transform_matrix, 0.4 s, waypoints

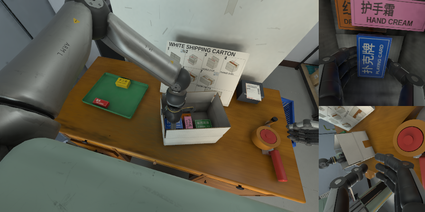R 459 -421 203, 16 75 -64, -13 -62 -77, 15, tips 0 -18 145, 23 15 146, 0 15 147, -23 15 146. L 429 38 66, -1 0 -100, -95 -30 1, 53, tips 0 36 145, 23 -35 147, 0 -35 146, -23 -35 146. Base. Head 15 57. Camera 122 16 702, 52 14 -84, 26 -96 0
right matrix: 0.979 -0.129 0.160 0.459 -0.206 -0.625 0.753 -0.421 0.003 -0.770 -0.638 0.203; gripper: 0.015; thumb: 0.000 -0.018 0.145; index: 0.023 0.015 0.146; middle: 0.000 0.015 0.147; ring: -0.023 0.015 0.146
left matrix: 0.303 -0.953 -0.012 0.429 -0.953 -0.303 -0.001 0.038 -0.002 0.012 -1.000 0.066; gripper: 0.053; thumb: 0.000 0.036 0.145; index: 0.023 -0.035 0.147; middle: 0.000 -0.035 0.146; ring: -0.023 -0.035 0.146
base: 0.000 0.000 0.000
head: 0.268 0.999

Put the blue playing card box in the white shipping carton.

right matrix: 0.979 -0.129 0.160 0.459 -0.206 -0.625 0.753 -0.422 0.003 -0.770 -0.638 0.203; thumb: 0.000 -0.017 0.145; index: 0.023 0.015 0.147
left matrix: 0.305 -0.952 -0.011 0.429 -0.952 -0.305 -0.002 0.038 -0.001 0.011 -1.000 0.055; gripper: 0.038; thumb: 0.000 0.019 0.141; index: 0.023 -0.026 0.145; middle: 0.000 -0.026 0.145; ring: -0.023 -0.025 0.145
head: 0.266 0.998
